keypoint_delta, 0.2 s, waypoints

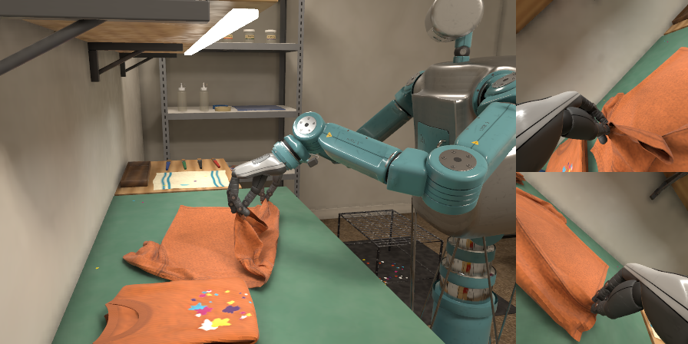R 19 369 1192, -21 98 0, -98 -21 -1, 0, tips 15 39 125, 22 51 126, 4 45 123. L -31 296 857, -21 98 -1, 97 21 7, 0, tips 16 -51 123, 20 -65 125, 5 -39 121. Base. Camera 414, 0 24 97, 100 0 0

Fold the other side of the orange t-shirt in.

R498501500499499500499499500t504533483i497477489m501495496 L489507500501499500501499500t502475487i500519493m499501499 B500500500
